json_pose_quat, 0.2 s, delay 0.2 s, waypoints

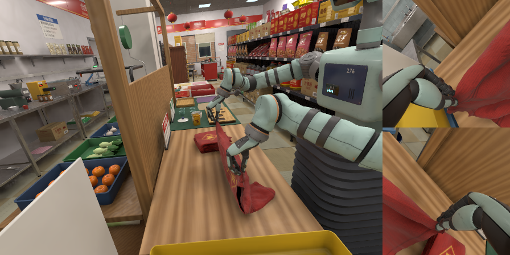R 549 -124 1038, -9 0 -100, 100 0 -9, 0, tips 14 35 106, 19 45 106, 3 43 106. L 535 217 999, -9 0 -100, -100 0 9, 0, tips 13 -30 106, 19 -42 105, 3 -43 106. Base. Camera 664 670 1333, 0 -93 -37, -99 4 -10
{"right": {"position": [0.549, -0.124, 1.038], "rotation": [0.029, -0.705, -0.707, 0.032], "gripper": 0.000, "thumb": [0.014, 0.035, 0.106], "index": [0.019, 0.045, 0.106], "middle": [0.003, 0.043, 0.106]}, "left": {"position": [0.535, 0.217, 0.999], "rotation": [0.031, 0.705, -0.708, -0.031], "gripper": 0.000, "thumb": [0.013, -0.030, 0.106], "index": [0.019, -0.042, 0.105], "middle": [0.003, -0.043, 0.106]}, "base": [0.000, 0.000, 0.000]}

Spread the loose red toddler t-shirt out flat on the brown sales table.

{"right": {"position": [0.576, -0.125, 1.011], "rotation": [0.023, -0.705, -0.709, 0.022], "thumb": [0.020, 0.082, 0.074], "index": [0.014, 0.012, 0.086], "middle": [0.005, 0.026, 0.095]}, "left": {"position": [0.563, 0.216, 0.970], "rotation": [0.049, 0.704, -0.707, -0.048], "thumb": [0.015, -0.055, 0.096], "index": [0.016, -0.027, 0.099], "middle": [0.004, -0.035, 0.102]}}
